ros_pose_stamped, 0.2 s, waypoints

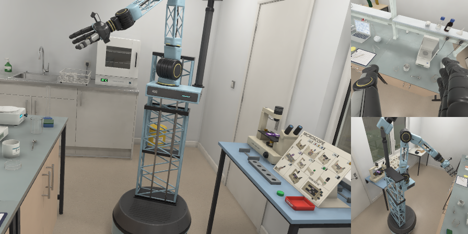R 534 -411 610, 44 -70 -56, -82 -57 7, 152, tips 0 -92 176, 30 90 178, 0 90 178, -30 90 178. Base. Camera 1964 298 683, -96 -11 -25, -14 98 13
pose: {position: {x: 0.5342, y: -0.4109, z: 0.6098}, orientation: {x: 0.791, y: -0.395, z: 0.399, w: 0.243}}
gripper: {position: 0.1523}
thumb: {thumb_x: 0.0000, thumb_y: -0.0924, thumb_z: 0.1760}
index: {index_x: 0.0303, index_y: 0.0902, index_z: 0.1782}
middle: {middle_x: 0.0000, middle_y: 0.0902, middle_z: 0.1782}
ring: {ring_x: -0.0303, ring_y: 0.0902, ring_z: 0.1782}
base: {forward: 0.0000, left: 0.0000, turn_left: 0.000}

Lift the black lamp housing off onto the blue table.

pose: {position: {x: 0.5347, y: -0.4100, z: 0.6098}, orientation: {x: 0.791, y: -0.395, z: 0.399, w: 0.244}}
index: {index_x: 0.0303, index_y: 0.0901, index_z: 0.1782}
middle: {middle_x: 0.0000, middle_y: 0.0901, middle_z: 0.1782}
ring: {ring_x: -0.0303, ring_y: 0.0901, ring_z: 0.1782}
base: {forward: 0.0201, left: 0.0010, turn_left: 0.104}
